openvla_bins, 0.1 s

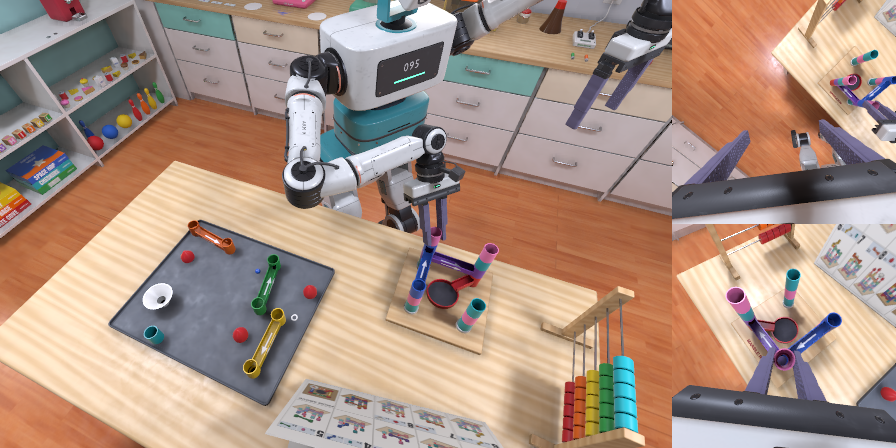R 256 34 898, 18 87 45, -93 31 -22, 32. L 576 -250 772, 2 62 78, -86 40 -30, 128. Base. Camera 899, -2 -62 -78

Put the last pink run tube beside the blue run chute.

128 129 129 128 128 128 1 128 128 128 128 128 128 255 128 128 128
